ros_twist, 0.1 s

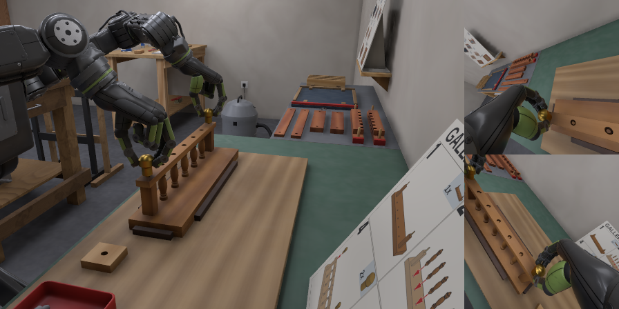R 529 -160 1005, 1 1 -100, 96 29 1, 20, tips 14 28 124, 23 62 125, 6 64 126, -10 43 56, -22 42 51. L 565 175 1004, 1 0 -100, -85 -52 0, 19, tips 14 -30 124, 24 -64 125, 7 -65 125, -10 -43 56, -22 -42 51. Base. Camera 763 -738 1243, -14 92 -36, 99 15 0

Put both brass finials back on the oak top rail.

right_twist: {linear: {x: 0.000, y: 0.000, z: 0.000}, angular: {x: -0.01, y: 0.01, z: -1.97}}
right_gripper: {position: 0.004}
right_thumb: {thumb_x: 0.000, thumb_y: 0.000, thumb_z: 0.000}
right_index: {index_x: 0.000, index_y: 0.000, index_z: 0.000}
right_middle: {middle_x: 0.000, middle_y: 0.000, middle_z: 0.000}
right_ring: {ring_x: 0.000, ring_y: 0.000, ring_z: 0.000}
right_little: {little_x: 0.000, little_y: 0.000, little_z: 0.000}
left_twist: {linear: {x: 0.002, y: 0.006, z: -0.004}, angular: {x: 0.01, y: 0.01, z: -1.91}}
left_gripper: {position: 0.004}
left_thumb: {thumb_x: 0.016, thumb_y: -0.006, thumb_z: -0.008}
left_index: {index_x: 0.000, index_y: 0.000, index_z: 0.000}
left_middle: {middle_x: 0.000, middle_y: 0.000, middle_z: 0.000}
left_ring: {ring_x: 0.000, ring_y: 0.000, ring_z: 0.000}
left_little: {little_x: 0.000, little_y: 0.000, little_z: 0.000}
cmd_vel: {linear: {x: 0.000, y: 0.000}, angular: {z: 0.00}}
